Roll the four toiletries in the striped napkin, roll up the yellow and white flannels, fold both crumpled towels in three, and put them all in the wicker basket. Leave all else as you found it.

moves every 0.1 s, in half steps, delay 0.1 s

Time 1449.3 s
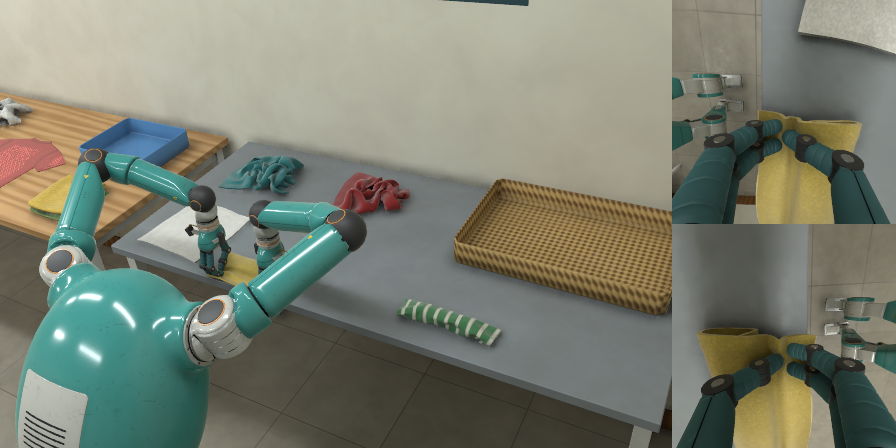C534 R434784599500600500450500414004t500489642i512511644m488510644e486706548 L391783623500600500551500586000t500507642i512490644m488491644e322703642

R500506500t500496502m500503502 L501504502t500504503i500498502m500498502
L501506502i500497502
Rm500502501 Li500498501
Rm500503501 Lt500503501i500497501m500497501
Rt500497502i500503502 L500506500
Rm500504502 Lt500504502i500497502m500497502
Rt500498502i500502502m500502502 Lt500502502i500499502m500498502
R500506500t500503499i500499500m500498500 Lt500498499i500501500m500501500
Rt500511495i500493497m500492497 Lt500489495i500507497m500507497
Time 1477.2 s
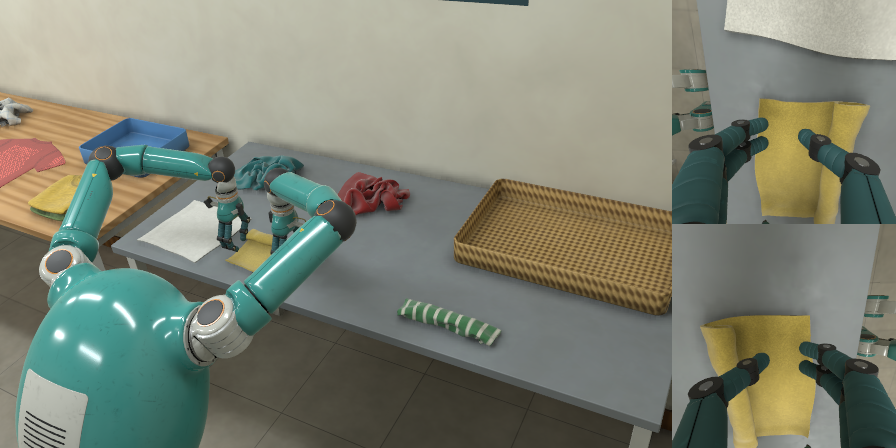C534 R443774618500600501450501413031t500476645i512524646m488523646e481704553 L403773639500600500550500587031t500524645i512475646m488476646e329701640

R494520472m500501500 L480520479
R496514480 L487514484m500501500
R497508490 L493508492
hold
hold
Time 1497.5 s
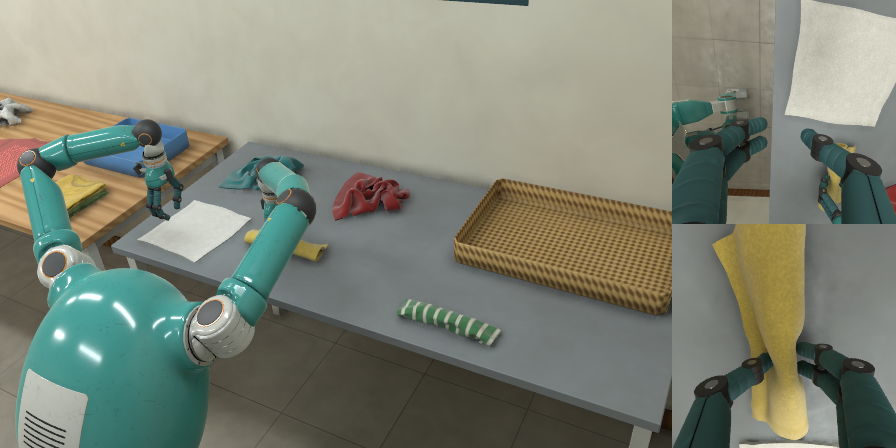C534 R435779647501600501449501414022t500481645i512520646m488520646e457707576 L363741640500600500550500586036t500527646i512474647m488474647e289694631

R508472498498502501500
R512468496498506501500i500498500
R515464494500508500500
R516464491500510500500t500501500
R518464490500512500500m500499500
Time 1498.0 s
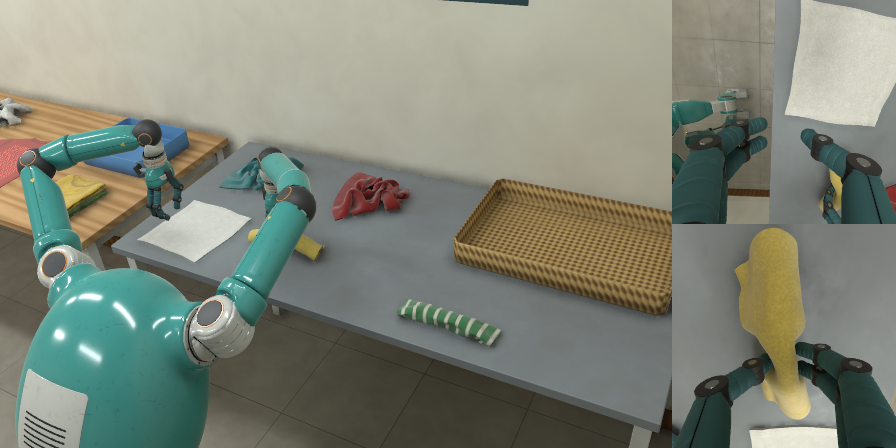C534 R437770646500600501445501416020t500482644i512519646m488519646e459703573 L363741641500600500550500586036t500527646i512474647m488474647e289694631

R519464492500512500500
R517470493500510500500
R513478495498508501500t500502500
R507488496m500499500
hold
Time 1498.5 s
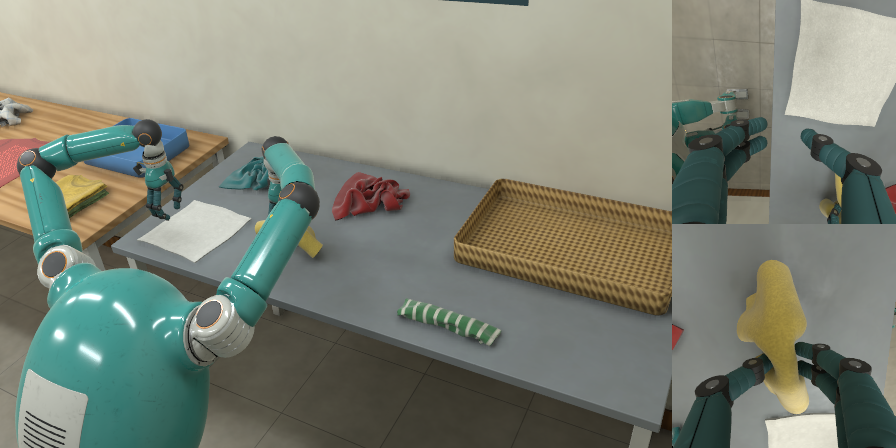C534 R441763644500600500438500422019t500482645i512519646m488519646e460700571 L363741640500600500550500586036t500527646i512474647m488474647e289694631

Ri500498500m500498500
hold
hold
hold
hold
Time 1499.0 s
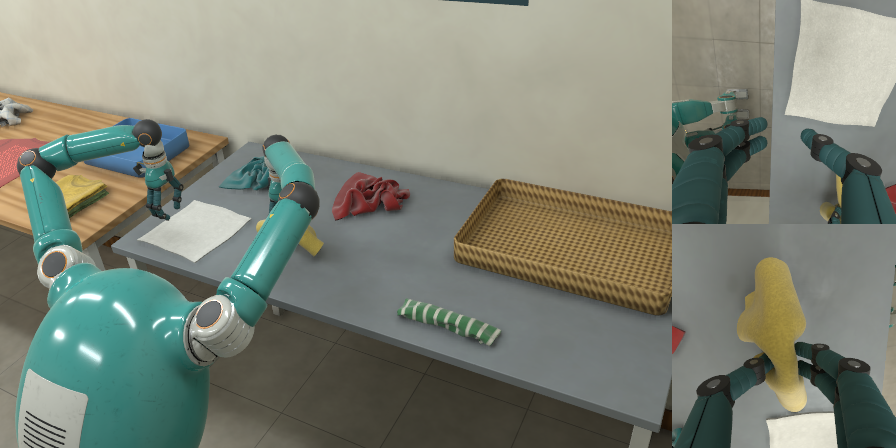C534 R441762644500600500438500422018t500483645i512518646m488518646e460700571 L363741640500600500550500586036t500527646i512474647m488474647e289694631

hold
hold
Rt500500501i500499500
hold
R498502501 L504502503t500501500i500499500m500499500
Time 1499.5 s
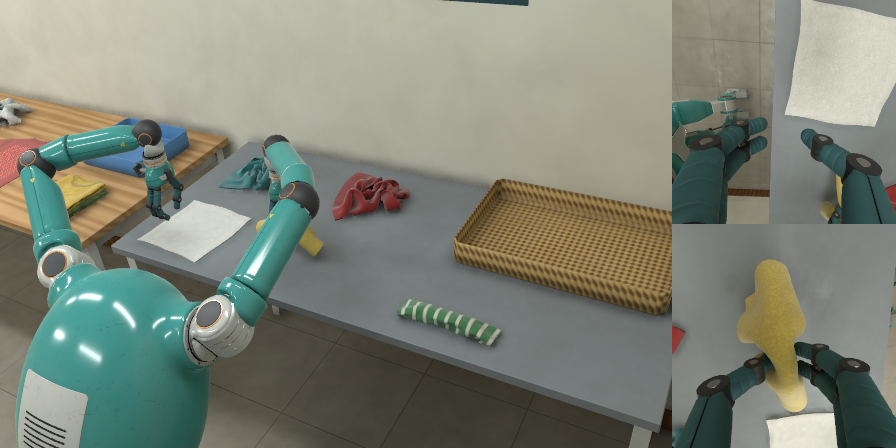C534 R441763644500600500438500422018t500482645i512518646m488518646e460700571 L363741640500600500550500586036t500527646i512474647m488474647e289694631

R496506500502498499500t500501499 L509506509
R492512502502494499500t500501499e495498503 L519510515t500503500i500497500m500497500
R486520503500492500500 L528514521
R481522503500490500500t500499500m500500501 L535516527t500504500i500496500m500496500
R481524503500490500500m500500501 L536516528500500500500
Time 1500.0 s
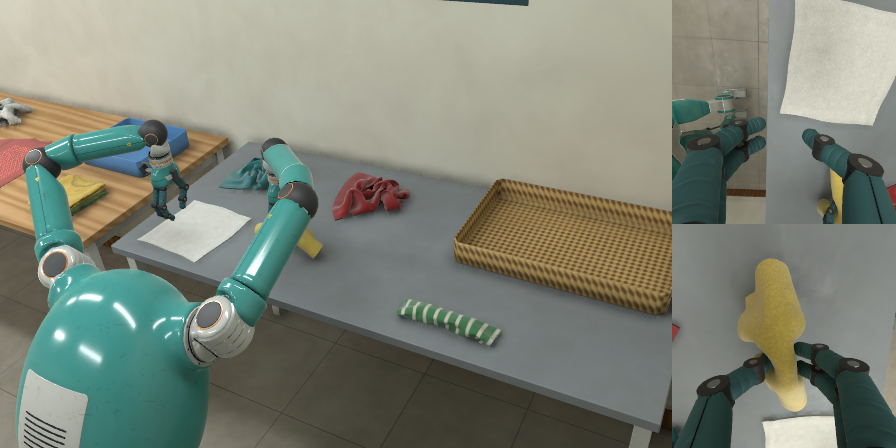C534 R439766645500600500442500418019t500482645i512518646m488518647e459701572 L369744645500600500550500586042t500530646i512471647m488471647e295694634

R483524502500490500500i500499500m500499500 L535516527t500504500i500496500m500496500
R486524503500490500500t500501500 L535516527
R488520504500492500500 L533516523500500500500t500503500i500497500m500497500
R492514502i500499500 L531516520e533498507
R496510502 L529516516t500503500i500497500m500497500
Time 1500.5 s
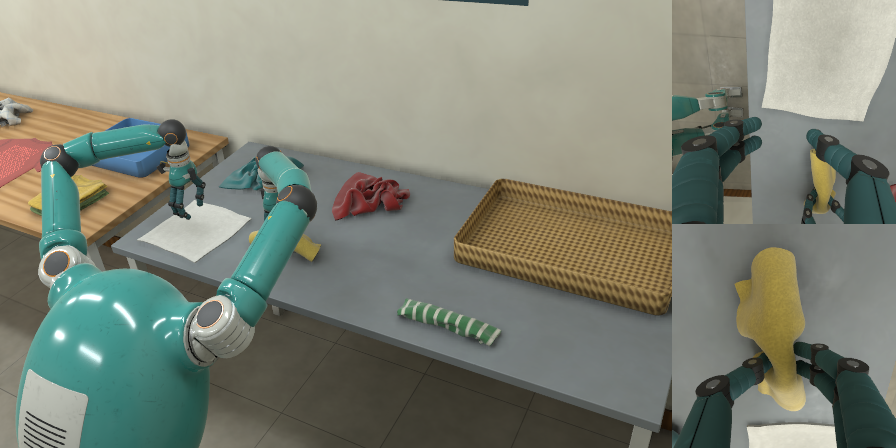C534 R435772646500600500448500414019t500481646i512518647m488517647e458704574 L377748651500600500550501586050t500534646i512467647m488467647e304695637

R498508501 L528514514
R498510501t500501500 L528516514t500503500i500497500m500497500
R496510502i500498500 L528514514
R497510504500498500500t500502500 L528514514t500502500i500497500m500497500
R499508503 L528516514i500498500m500498500
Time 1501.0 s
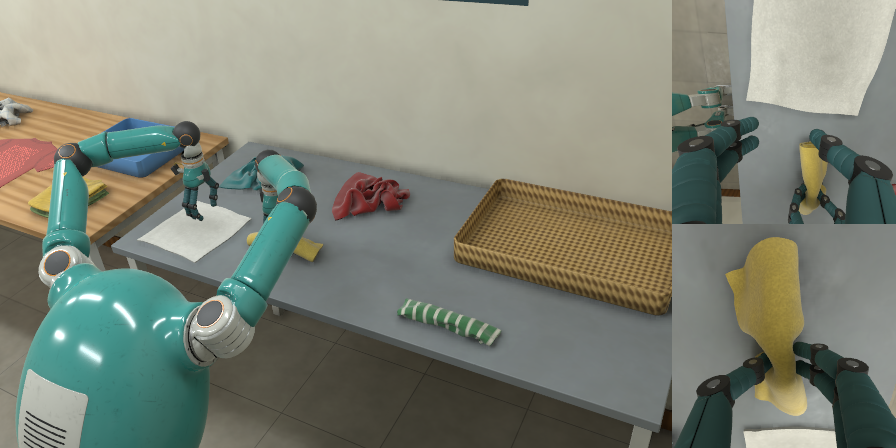C534 R434774646500600500448500414019t500482646i512517647m488517647e458706575 L385752655500600500550501586057t500538646i512464647m488464647e312696639

R499508503 L528516514t500502500i500497500m500497500
R498508501t500501499 L528514514i500498500m500498500
R498510501 L526514515t500503500i500498500m500497500
R501510502 L526516515m500498500
R501510502500498500500 L526514513i500498500
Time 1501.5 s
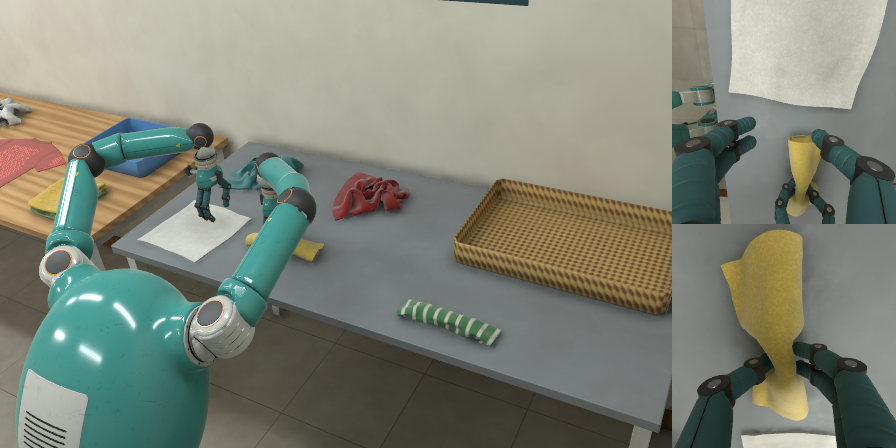C534 R434777646500600500449500414018t500482645i512517647m488517647e458707576 L392756659500600500550501586062t500540646i512461647m488461647e320698640

R501510502i500500499e496496500 L519512510
R501510502e497498499 L515510510t500501500m500499500
R500508504m500499499 L512510509
R500510504 L514510508t500501500i500499500m500499500
R502510504 L516510509m500499500
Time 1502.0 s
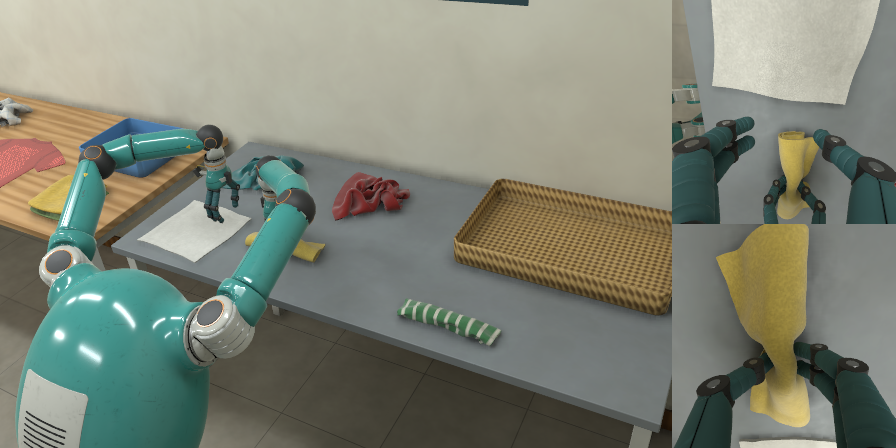C534 R434779647500600500450500414018t500482645i512517646m488517647e457708576 L397759662500600500550500586065t500542646i512460647m488460647e325700640

R501510502 L515510510t500501500i500499500m500499500
R501510502i500499500 L514510508i500499500m500499500
R501508502t500499500 L514510508
R501506502t500499500 L511506508
R501504502 L506504503
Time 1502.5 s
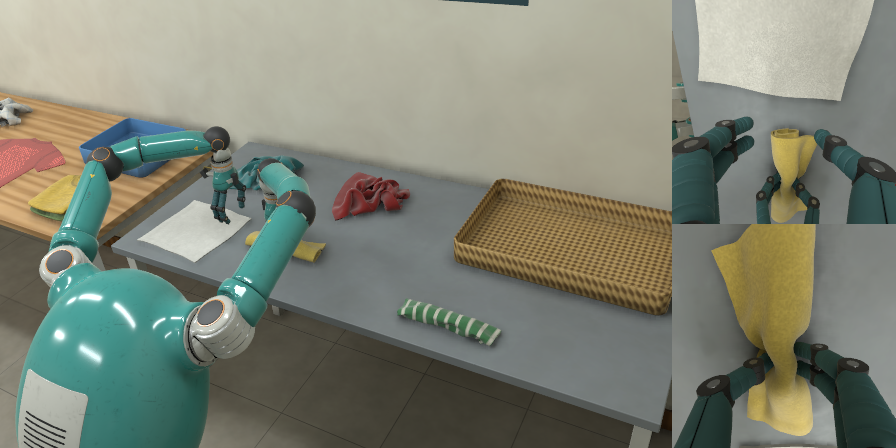C534 R435782648500600500450500413018t500482645i512517646m488517646e457709577 L401762664500600500550500586067t500542646i512459647m488459647e330702641

Rt500501500
R500502500 L500502500
Rm500500501
Ri500500501
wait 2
Rt500499500i500501500m500501500
Rt500497500i500504500m500504500 L502500499
Rt500493500i500508499m500508499 L502502499
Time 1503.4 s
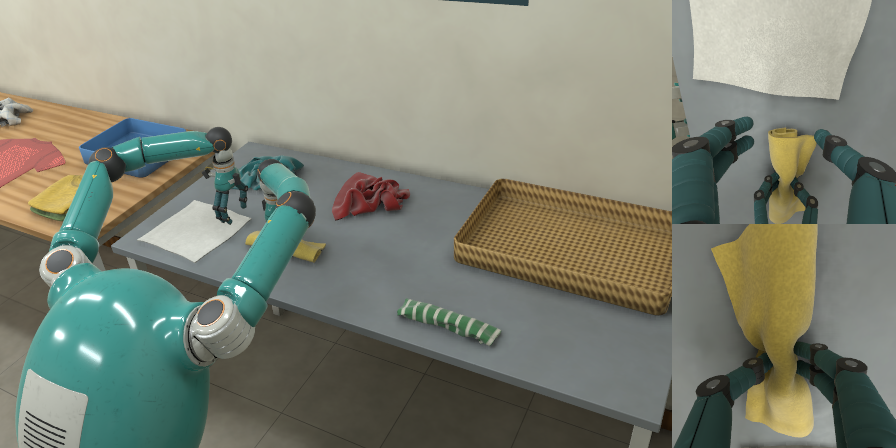C534 R435782648500600500450500413020t500481645i512518647m488518647e457710577 L401763664500600500550500586067t500542646i512459647m488459647e330702641

Rt500495500i500505499m500505499 L504504498
Rt500489500i500508500m500508500 L504504498
Rt500495500i500504500m500504500 L504504500
R500498500t500490500i500508500m500508500 L504504500
Rt500495500i500504500m500504500 L504504498
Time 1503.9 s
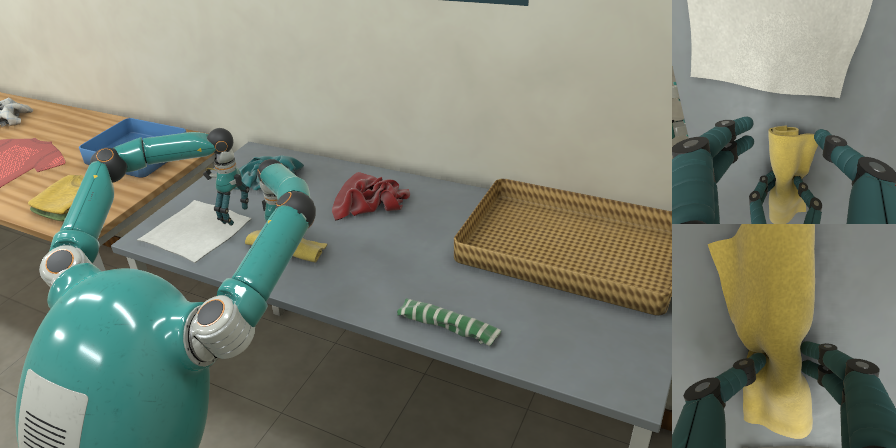C534 R435782648500600500450500413040t500470645i512527647m488527646e457710577 L402764664500600500550500586067t500542646i512459647m488459647e331703641

R500498500500502500500t500491500i500509500m500509500 L504504498
Rt500497500i500504500m500504500
Rt500492500i500510500m500510500 L504502498
Rt500497500i500504500m500504500 L504504498
Rt500492500i500509500m500509500 L504504498
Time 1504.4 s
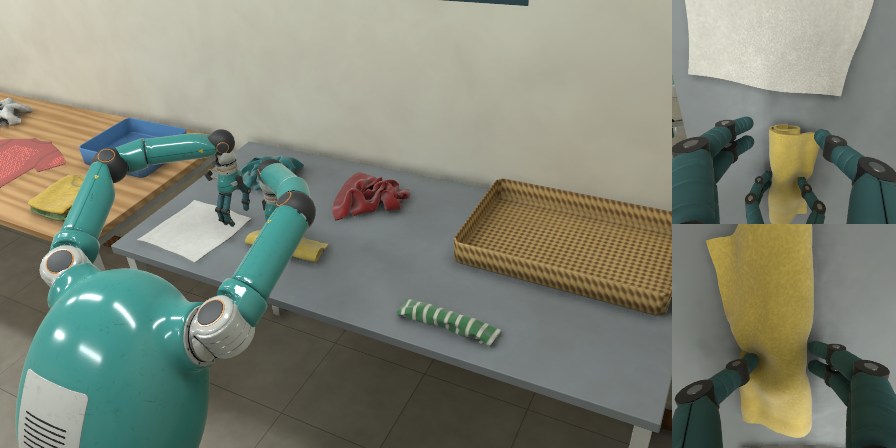C534 R435782648500600500449500414059t500461645i512537647m488537646e457710577 L403764663500600500550500586067t500542646i512459647m488459647e332703641

Rt500495500i500506500m500506500
R499500498
hold
hold
hold
R509498495 L507508496t500501500i500499500m500499500
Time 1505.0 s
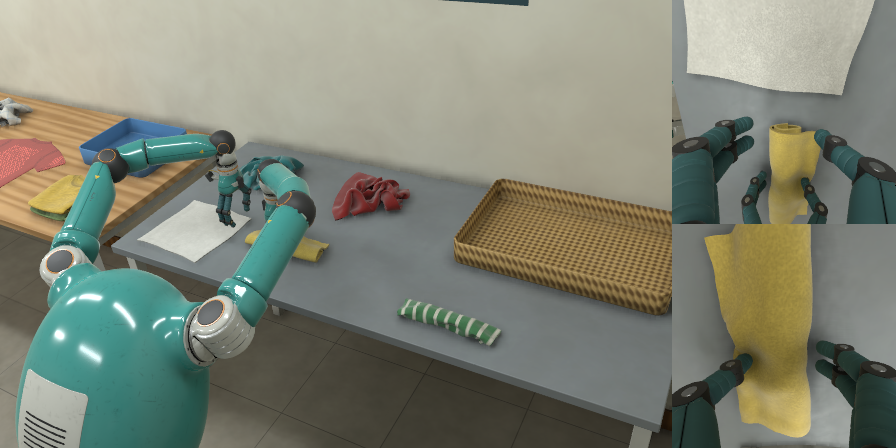C534 R435782648500600500449500414069t500456645i512543647m488543646e457709577 L403765663500600500550500586067t500542646i512459647m488459647e332703641

R518494490 L515516494t500502500i500498500m500498500
R527490483 L525524491
R532490480501498502500 L532528487502500499500i500499500
R532494480 L536530483
R531500481e522490481 L537526480e536506494
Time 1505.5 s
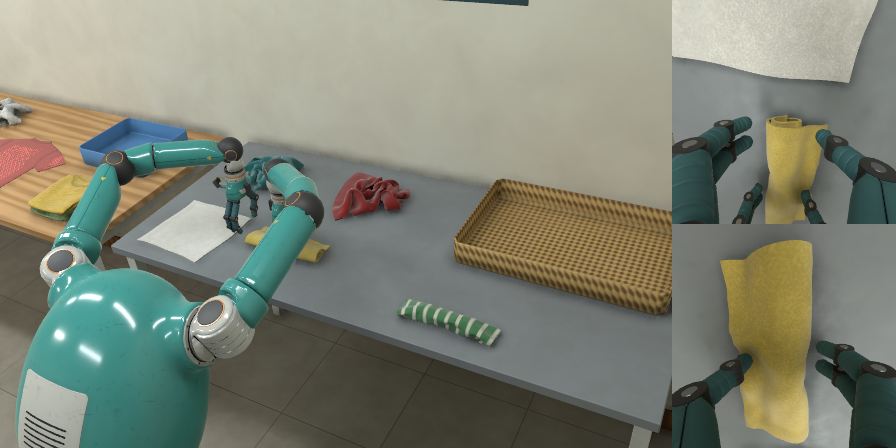C534 R442780644500600501450500413069t500456645i512543647m488543646e464708572 L410771660500600500551500586070t500544646i512457647m488457647e338706641

R529502482 L539524479e541504491
R527502483 L537522480
R520506487 L528524485
R513508491i500499500m500499500 L519524490502500499500t500499500i500501500m500501500
R506508494501500497500 L512526493
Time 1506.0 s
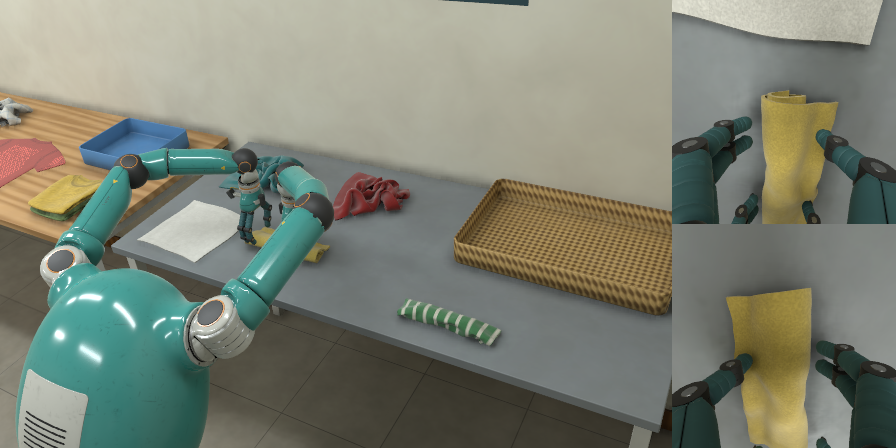C534 R448781640500600501450500413069t500456645i512543647m488543646e468707568 L418777656500600501550499586070t500544646i512457647m488457647e346708639

R505508497 L509524495504500498500
R504508498502500499500 L507520496
R502508499502500499500 L505514497
L502508499
hold
